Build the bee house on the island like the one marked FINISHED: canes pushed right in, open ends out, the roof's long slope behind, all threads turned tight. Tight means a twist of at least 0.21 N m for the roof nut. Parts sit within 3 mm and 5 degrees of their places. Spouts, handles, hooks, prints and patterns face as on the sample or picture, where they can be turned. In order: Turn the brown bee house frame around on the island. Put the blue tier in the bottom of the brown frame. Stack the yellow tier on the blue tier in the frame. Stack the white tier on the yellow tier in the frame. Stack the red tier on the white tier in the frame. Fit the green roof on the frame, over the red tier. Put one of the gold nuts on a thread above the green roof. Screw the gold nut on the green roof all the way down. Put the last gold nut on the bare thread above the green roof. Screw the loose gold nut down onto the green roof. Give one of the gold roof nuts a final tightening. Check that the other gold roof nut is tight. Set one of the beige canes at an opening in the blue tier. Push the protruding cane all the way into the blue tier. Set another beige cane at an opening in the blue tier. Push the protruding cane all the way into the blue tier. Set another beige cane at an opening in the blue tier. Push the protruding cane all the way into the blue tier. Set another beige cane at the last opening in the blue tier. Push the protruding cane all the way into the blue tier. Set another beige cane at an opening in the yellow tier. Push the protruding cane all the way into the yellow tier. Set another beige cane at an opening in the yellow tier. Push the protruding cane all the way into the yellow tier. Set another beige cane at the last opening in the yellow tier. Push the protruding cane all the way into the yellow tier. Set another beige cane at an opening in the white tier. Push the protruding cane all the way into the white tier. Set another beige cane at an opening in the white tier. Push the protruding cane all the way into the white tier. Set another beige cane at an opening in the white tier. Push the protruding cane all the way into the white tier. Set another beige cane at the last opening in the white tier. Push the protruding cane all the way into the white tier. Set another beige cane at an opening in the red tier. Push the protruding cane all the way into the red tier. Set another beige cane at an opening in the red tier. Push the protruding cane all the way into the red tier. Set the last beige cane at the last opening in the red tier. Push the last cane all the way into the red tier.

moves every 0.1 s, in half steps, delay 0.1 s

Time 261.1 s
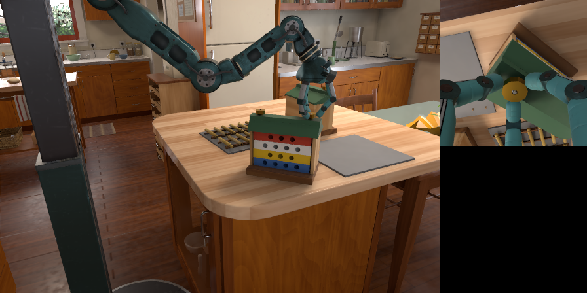C521 R571561474500600500404500528030t500478651i521512651m480511651e494533481

hold
Rt500498501i501501501m499501501
Rm498501501
R498500500i501501501
R498502500t500499500
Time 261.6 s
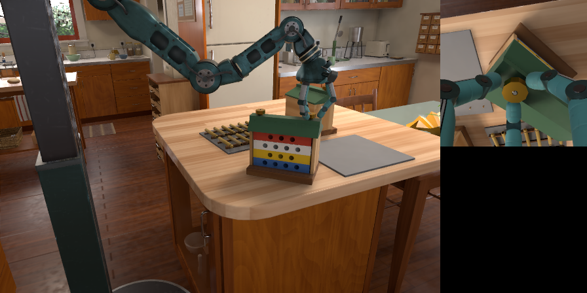C521 R571561474500600500404500527034t500475652i522513652m478513652e494533481

hold
Rt500499500
hold
hold
R500500500500504500500t500505500i496497500m504498500
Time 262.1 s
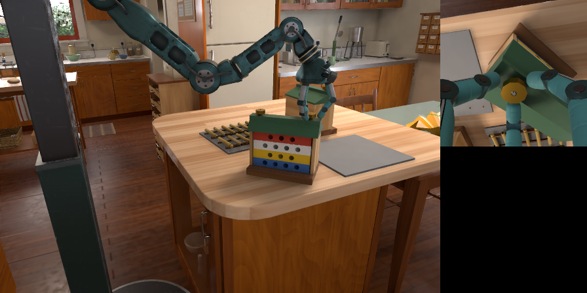C521 R570561474500600500404500527036t500474652i522513653m478513652e494533481

R500500500500508500500
R500500500500510500500t500505500i495497500
R500500500500516500500t500503499i496498498m504498499
R498500500500548502500t500508497i489494495m511494495
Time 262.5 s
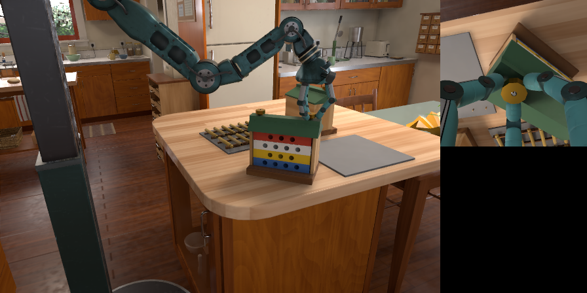C521 R570561474500600500406500535027t500479652i518511653m481511652e494533482

R498500500500582502500t500510495i487493493m513493493
R500500502500598500500m513492493
R502500502500602500500t500509496
R502498502498604500500t500510496i487493494m514491493
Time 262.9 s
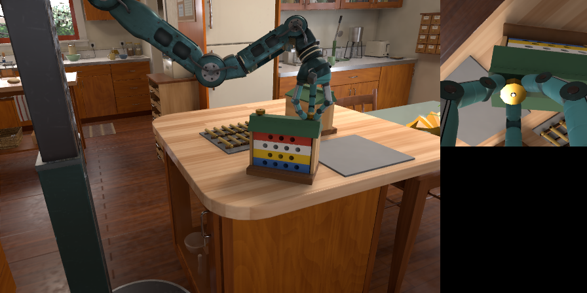C521 R570562474499600501449499586024t500480651i517510651m482510652e500527486

R502498502498604500500t500512495i484491492m517490491
R502498502500602500500t500513494i483490491m518489490
R502498500500594500500i484491491
R502498498498560500500t500512494m517490491
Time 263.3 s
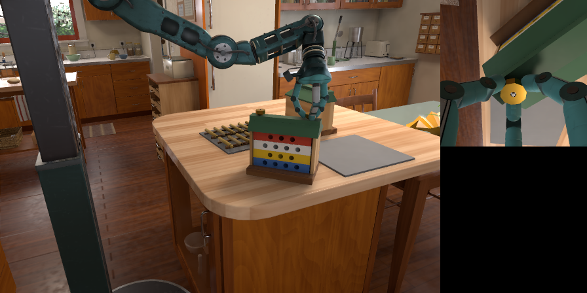C521 R570562474500600500521500598023t500481651i516509651m482510652e508512488

Ri485492492m516490492
hold
R502498498502500500500
hold
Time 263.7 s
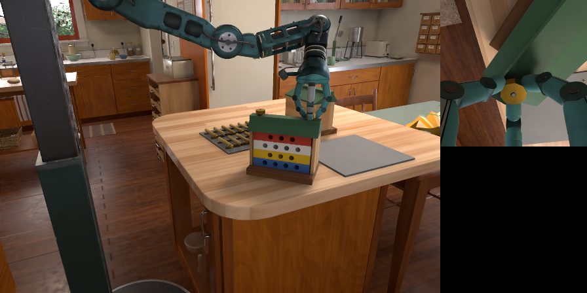C521 R570562474500600499531501595023t500481651i516509651m482510652e510509488

R502498498502498500500t500508497i489494495m512493494
R502498500502492500500t500503499i496498498m504497498
R502496500500478500500t500499500i501500500m499500500
R502498500500446500500t500499500m499501500
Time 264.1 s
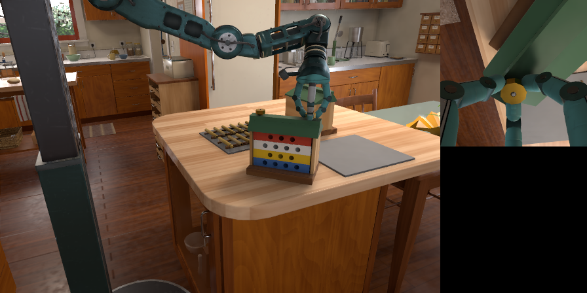C521 R570561474499600500524500597025t500479652i517510652m481511652e509511488

R502498500502414500500t500498500i501501500m499501500
R500500500502400500500t500498499i501501499m498501500
R500500500500398500500m498501500
R498502498500398498500i501501499
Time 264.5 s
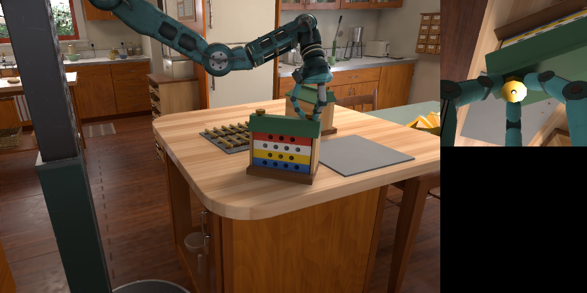C521 R570561475499600500457499590030t500477651i520512652m480512652e501525487

R498502498500398500500
R500502498500398500500i501501500
R500500500500404500500t500499501i502501501m499501500
R500500498500440498500t500498501
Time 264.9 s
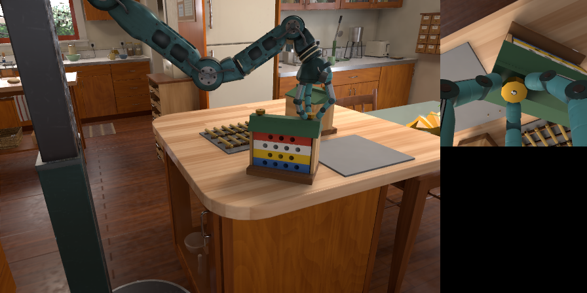C521 R570561474499600500407500536032t500476651i521512651m479512652e495532482

Rt500498501
hold
Ri501501500
Rt500502500i498499500m502499500
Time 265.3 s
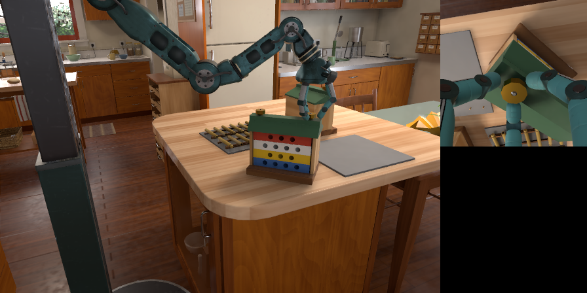C521 R570561474500600500404500528035t500475652i522513652m478513652e494533481

R498500500500504502500t500504500i496498500m504498500
R498502500500508502500t500504500
R500502500500508500500t500501500i499499500m501499500
R500500500500514500500t500506498i492496497m508496497
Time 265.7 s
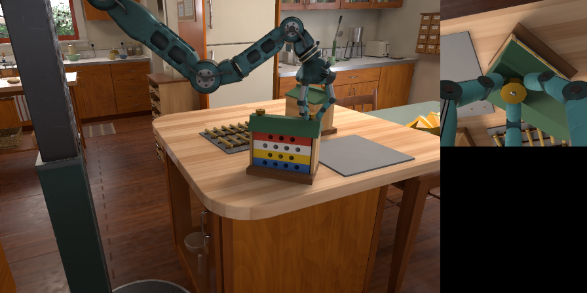C521 R570562474500600500405500532028t500478652i519511652m481511652e494533482

R500500502500548500500t500513494i484491491m517490491
R500500500500584500500t500511495i486492492m515492492
R500500502500600500500t500511495i486492492m515491492
R502498502500602500500t500512495i485491492m517490491
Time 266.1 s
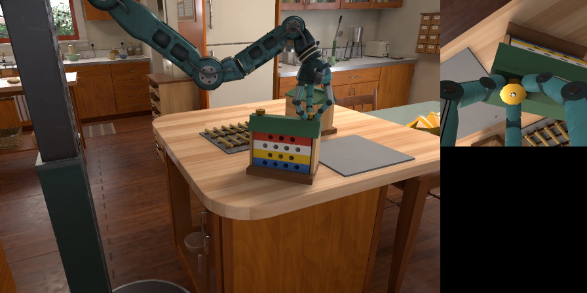C521 R570562474500600501434499575023t500480651i517510651m482510651e498529485

R502498502498602500500t500513494i482490490m519489489
R502498500498602500500t500515493i480489489m521488488
R502498500500602502500t500516492i479488488m522487487
R502498500500596502500m521488487
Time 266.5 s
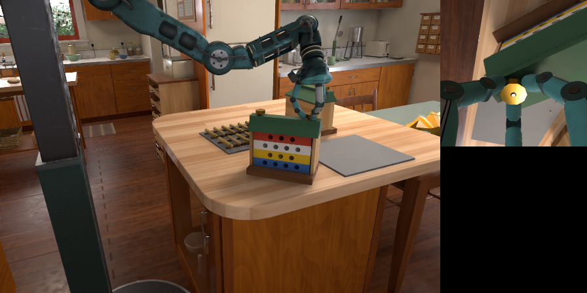C521 R570562474500600501504499600023t500481651i517510651m482510651e506516488

R502498500498560500500t500515493i480489489m521488488
R502498498500522500500t500514493i481489489m520488488
hold
Rm520489489
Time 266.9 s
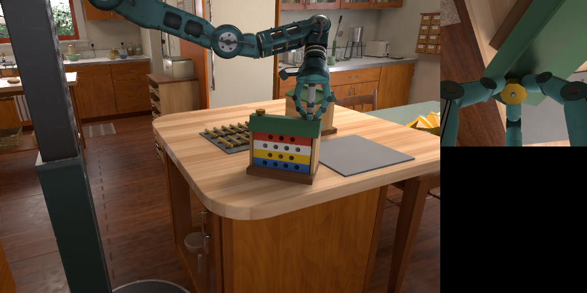C521 R570562474500600500531500595023t500481651i517510651m482510651e510509488

R502498498500498500500t500510495i486492492m515491492
R502496498500492500500t500503499i495497498m505497498
R502496500500480500500t500499500i501500500m499500500
R502496500502446500500t500499500
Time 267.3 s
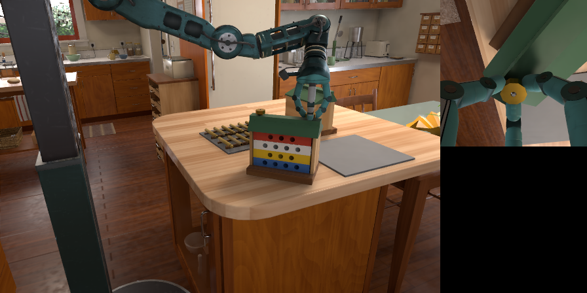C521 R570562474499600500525501597025t500480652i518510652m482511652e509511488

R502498500502414500500t500498500i501501500m499501500
R500500500500400500500i501501500m498501500
R498502500500396500500t500498500m498501500
R498502500500398500500i501500499
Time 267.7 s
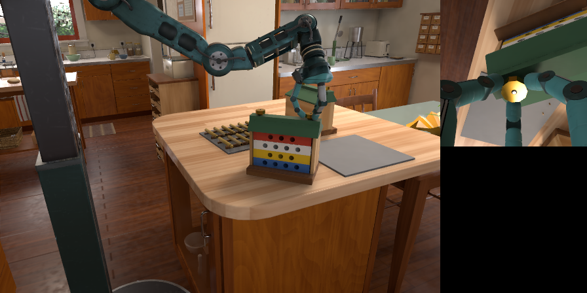C521 R570561474499600500456499590030t500478652i520512652m480512652e501525487

R500500498500398500500
R500500498502398500500
R498500498502404498500i501501500
R498500498500440498500t500498500i502501501m499501500
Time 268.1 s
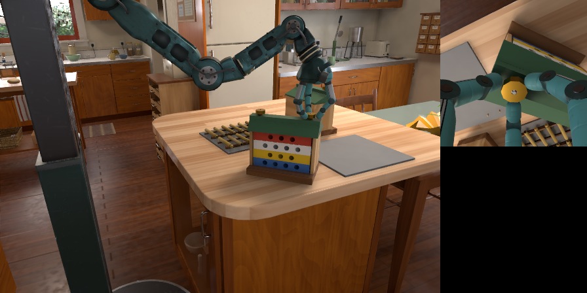C521 R570561474499600500407499536031t500477652i520512651m479512652e495532482

hold
Rt500498501i502501501m498501501
hold
Rt500501501i499499501m501499501
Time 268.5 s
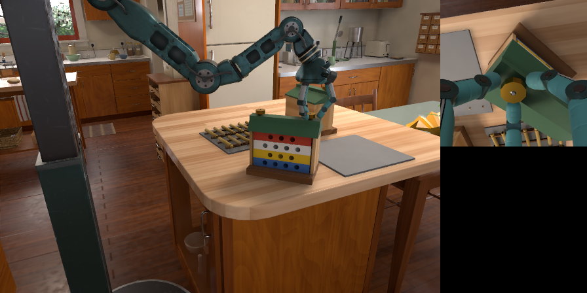C521 R570561474500600500404500528035t500474652i522513652m478513652e494533481

R500502500500504500500t500505500i496498500m504498500
R500502500500508500500m505497500
R500500500500510500500t500503499i496498499m504498499
R500500500500516500500t500510496i487493494m513492494
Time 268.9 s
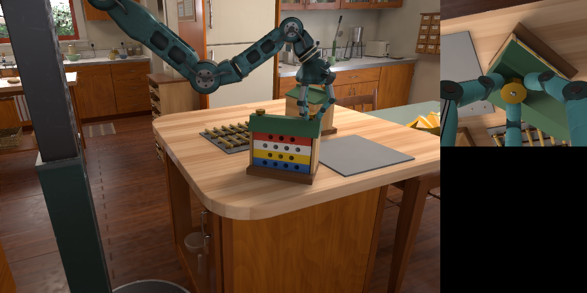C521 R570562474500600500405500532028t500479652i519511652m481511653e494533482

R500500500500548500500t500512494i484491492m516491491
R500500500500582502500t500509496i488493494m513493493
R500500500500598502500m512493494
R502498500498602500500t500509496i488493494m513492493
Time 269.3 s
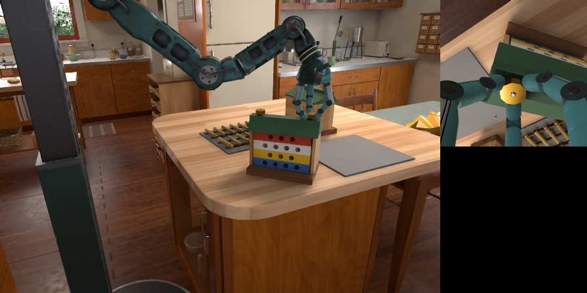C521 R570562474499600501434499575024t500480651i517510652m482510652e498529485

R502498500498604500500t500511496i486492493m515491492
R502498500500602500500t500512494i484491491m517490490
R502498500500602500500t500513494
R502498500498596500500t500512494m517490491
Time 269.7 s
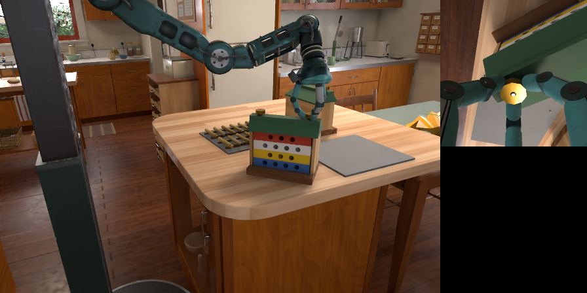C521 R570562474500600501505499600023t500481651i517510651m483510652e506516488

R502498498498560500500
hold
hold
R500498498502500500500
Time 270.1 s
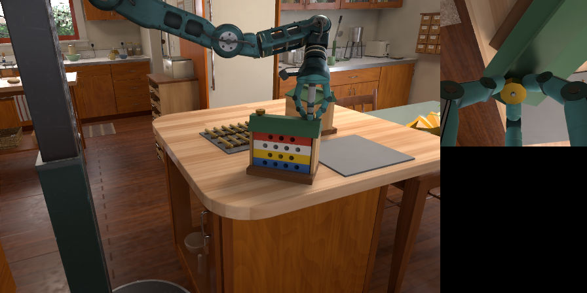C521 R570562475499600500531501595023t500481651i517510651m483510652e510509488

hold
Rt500509496i487493494m513492494
R502496498500492500500t500503499i496497498m505497498
R502496498500478498500t500499500i501500500m499500500
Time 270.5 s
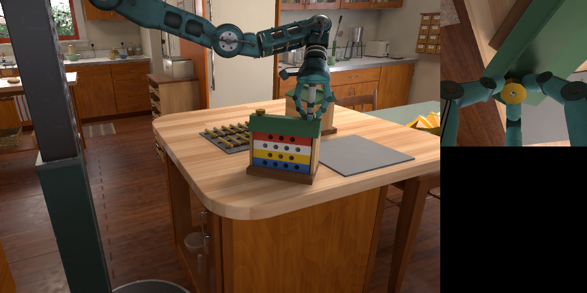C521 R570562474499600500529500596024t500480651i518510652m482510652e510509488

R502498500500446498500t500499500
R500498500502414500500t500498500i501500500m498501500
R500500500500400500500t500498500i501501500m498501500
R498502500500398500500i502501500m498501500
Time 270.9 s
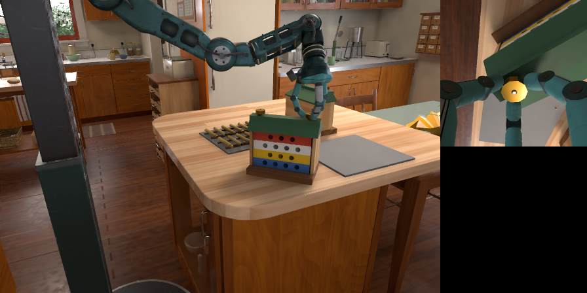C521 R570561474500600501474499597029t500478652i520511652m480511652e503522487

R498502500500398500500i501501499
R498500500500398500500m498501500
R498500498500398500500t500498500i501501500
R500500498500404498500m498501500
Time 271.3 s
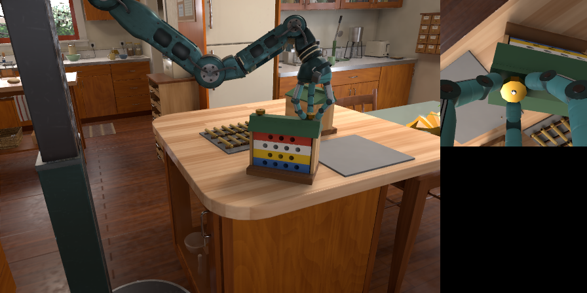C521 R570561475499600500414499552032t500476652i521512651m479512652e496531484

R500500498500442498500t500498500i502501501
R500500500500480500500
hold
hold
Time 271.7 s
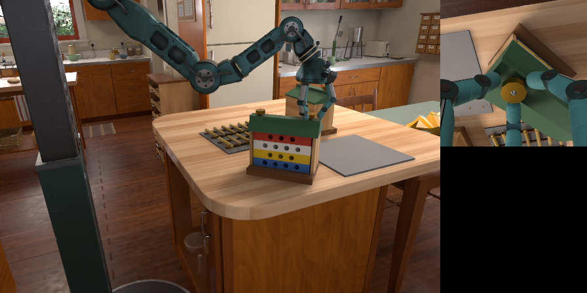C521 R570561474500600500404500528035t500474652i522513652m478513652e494533481

hold
hold
R498502498502504500500t500504500i496498500m504498500
R500502500500508500500
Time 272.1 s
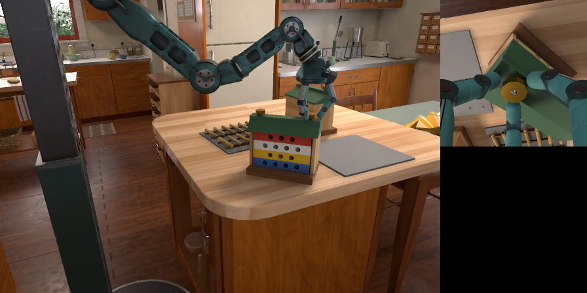C521 R570561474500600500404500529035t500475652i522513652m478513652e494533481

R500502500500508500500i496498500
R500500502500514500500i497498499m503498499
R500500500500548500500t500509496i488493494m512493494
R500500500500584502500t500516493i479488488m521488488
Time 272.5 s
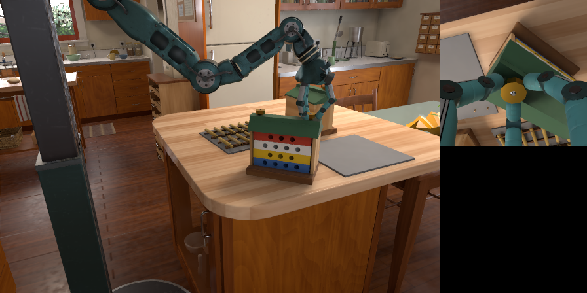C521 R570562474500600500411500546026t500479652i518510652m481511652e495532483

R500500500500600500500t500516492i480488488m521488487
R502498500498602500500t500513494i484491491m518490490
R502498500498602500500t500515493i482490490m520489489
R502498498500602500500t500517491i480488487m521487487
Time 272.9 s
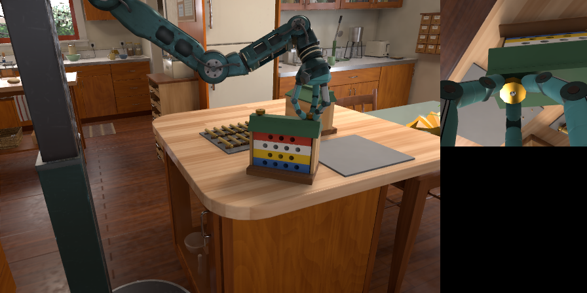C521 R570562475500600500467500594023t500480651i516509651m483510651e502524487

R502498498500602500500i479488487m522487486
R502498498498596500500
R500498498498560500500t500517491m522487486
R500498498500522500500t500518491i478487486m523487486
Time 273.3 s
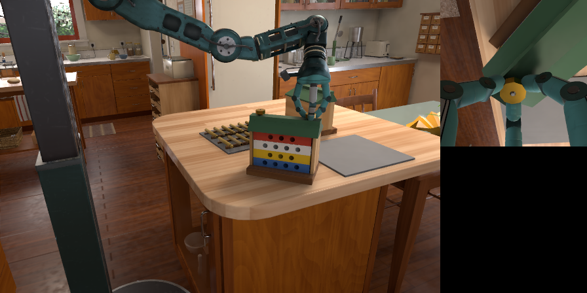C521 R570562475500600499529501596023t500480651i516509651m483510651e510510488

hold
hold
R500496496502492500500t500514493i483490490m518489490
R500496498502478500500t500505498i494496497m506496497
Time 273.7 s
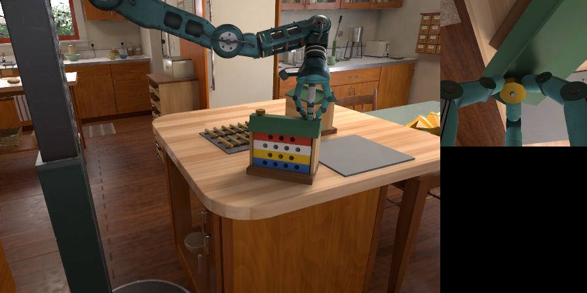C521 R570562475500600500529500596023t500480651i516509651m483510651e510510488

R500496498502446500500t500499500i501500500m499500500
R500496498502414500500t500499500
R500498498500398500500t500498500i501501500m499501500
R500500498500396498500m499501500
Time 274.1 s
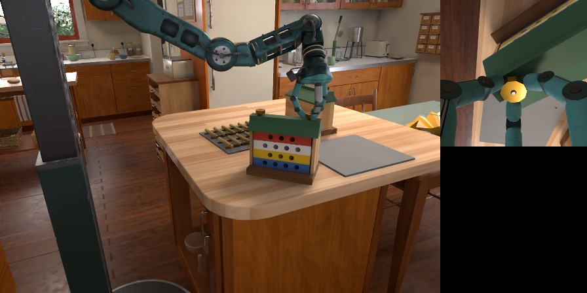C521 R570561474499600500475499597028t500478651i519511652m481511651e503522488

R500502500500398498500i500500499
R500502500500398500500
R498500498500398500500
R500500498500406500500
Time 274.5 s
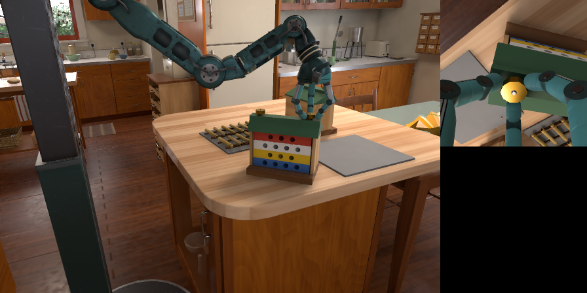C521 R570561474499600500414499552029t500477651i520511651m480511652e496531483

R500500498500440500500
Ri501500500m499500500
hold
hold
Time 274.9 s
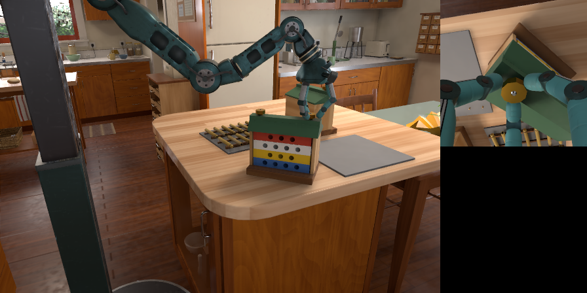C521 R570561474499600500404500528030t500477651i520511651m480512652e495533481

R498502500500504500500t500503501i499499502m498501501
R498502500500508500500
R500502500500510500500i498499501
R500500500500516500500t500502499i497499499m504498499
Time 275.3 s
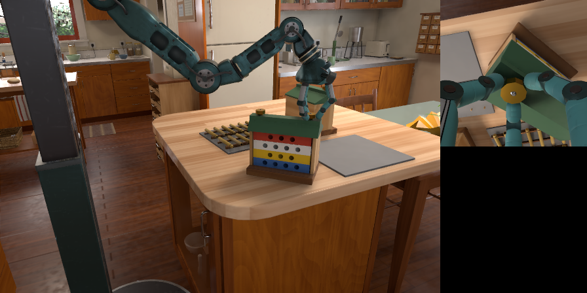C521 R570562474500600500405500532029t500479653i519511653m478513652e494533482

R500500502500548500500t500508496i490494494m512493495
R498500502500582500500t500513494i484491491m518489491
R500500502500598500500t500511494i486492492m515491492
R500498502500602500500t500514493i483490490m518489490
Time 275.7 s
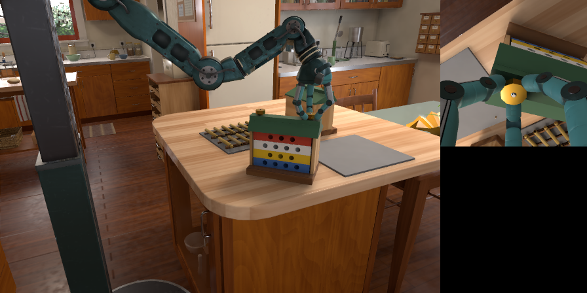C521 R570562474500600501434499575023t500481651i517510651m482511651e498529485

R500498502498604500500
R502498502498604502500t500515492i481489488m520488488
R502498502500604502500m521488487
R502496502498596500500t500515492i480488488
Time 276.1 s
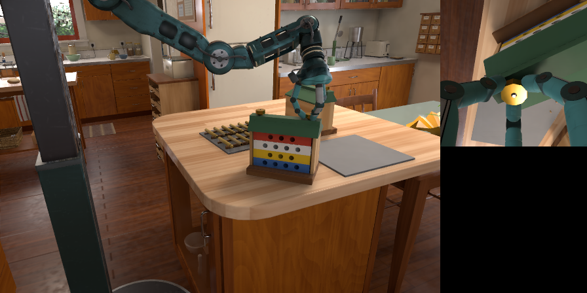C521 R570562474499600501505499600023t500481651i516509651m482510651e506516488

R502496500498560500500t500516492i479488487m522487487
Rt500517491m523487486
R502496500500504500500
hold
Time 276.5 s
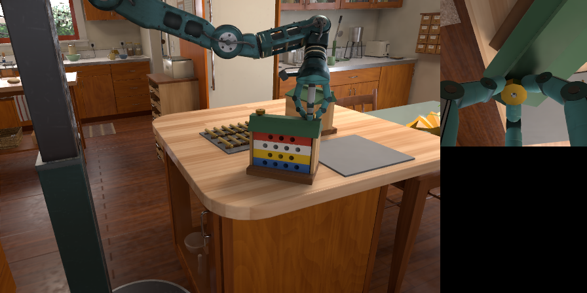C521 R570562474499600500531500595022t500481651i516509651m482510651e510509488

hold
R502496500500492500500t500513494i484490491m517490491
R502494500500478500500t500504498i494497497m506496497
R504496500502446498500t500499500i501500500m499500500
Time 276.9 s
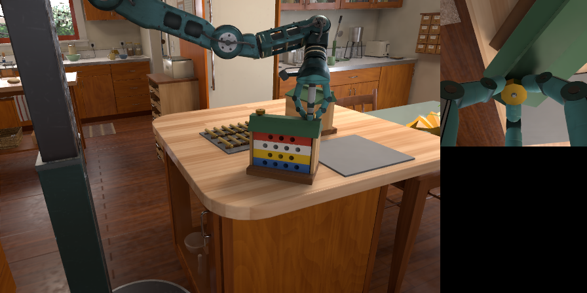C521 R570562474499600500524501597023t500481651i517510651m482511651e509511488

R504496502502414498500t500499500
R502496502500400500500t500499500i501501500m498501500
R498500500500398500500t500499499m498501500
R498502498500398500500i500500499
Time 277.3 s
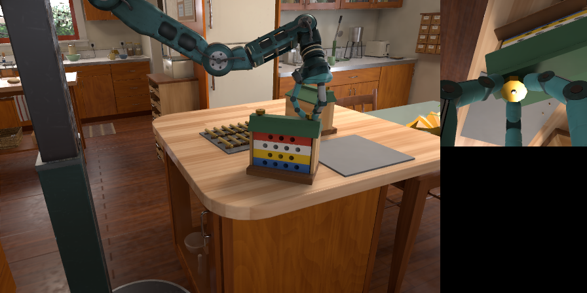C521 R570561475499600501457499590028t500478651i519511652m480511651e501525487

R500502498500398500500m500500499
R500500498500398500500m501500500
R498500500500404498500
R500500498500440498500
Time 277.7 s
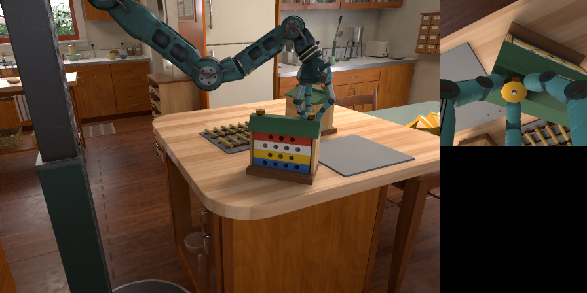C521 R570561474500600500407500536029t500478650i519511651m480512651e495532482

hold
R500500500
hold
Rt500498502i501501502m500500501
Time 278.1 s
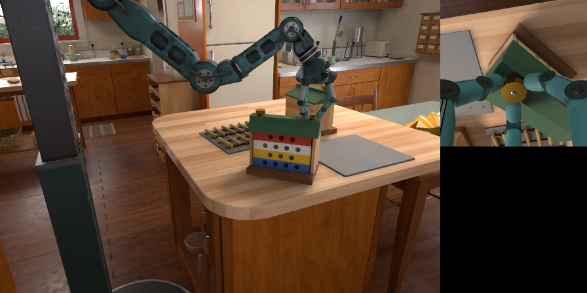C521 R570561474500600500404500528029t500478650i519511651m480512651e494533481

R500502500500504500500t500501502i503502502m502499501
R500502500500506500500
R500502500500508500500t500499500i499500500m501500500
R500500500500516500500t500505497i490494496m508495496
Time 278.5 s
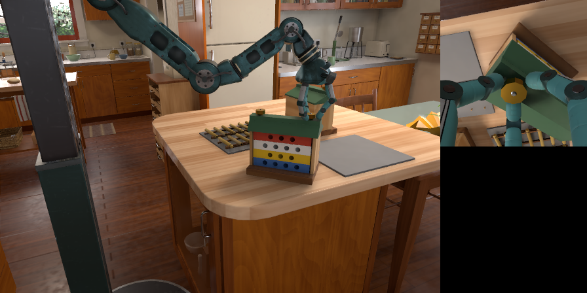C521 R570562474500600500405500532030t500478652i522513652m481511652e494533482

R500500500500548502500t500512494i481489491m517490491
R500500500500582502500t500519491i475486485m524486485
R502498500500600500500t500515493i481489489m520488488
R502498500500602500500t500515493i481489489m521488488
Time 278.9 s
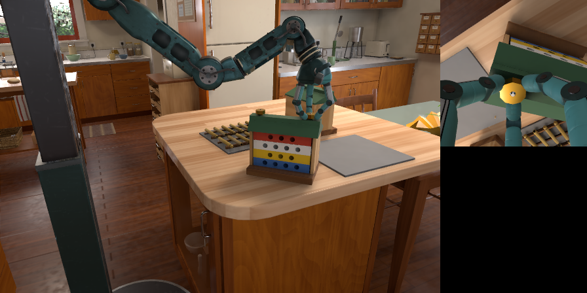C521 R570562474499600501434499575023t500480651i517510651m483510651e498529485

R502498500498602500500t500517492i479488487m522487486
R502498500498602500500t500519490i477487485m524486484
R502498498500604500500i476486484m525485483
R502498498500596500500i477487485m524486484
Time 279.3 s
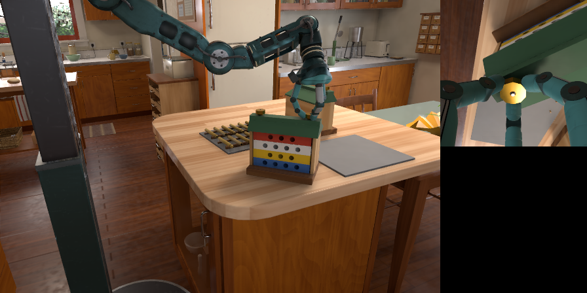C521 R570562475500600501505499600023t500480651i517510651m483510651e506516488

R500498498498560502500
R500496498500522502500
hold
hold
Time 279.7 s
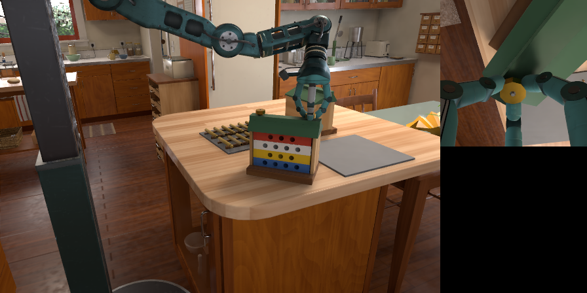C521 R570562475499600500531500595023t500480651i517510651m483510651e510509488

R500496498500492498500t500510495i488493493m513492493
R500496498500478498500t500499500i499500500m501500500
R500496498502446500500i501500500m499500500
R500496498502414500500t500498500i501501500m499501500
